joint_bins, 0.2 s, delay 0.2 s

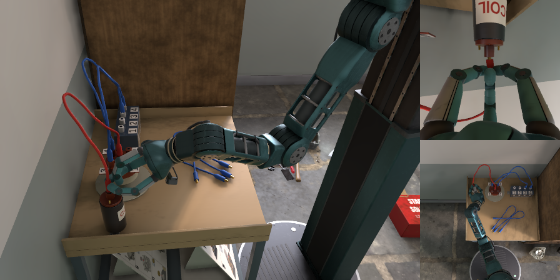R joints -14 24 96 -41 -80 -37, 691 61 155, 94 8 -33, 9 88 47, 9, tips 0 -12 152, 12 7 149, 12 -7 130. Torso joints 675. Base. Camera 659 632 705, -26 -74 -62, -96 29 5

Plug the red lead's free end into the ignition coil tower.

129 128 127 129 129 128 12 128 128 128 128 128 128 128 128 128 128 128 128 128
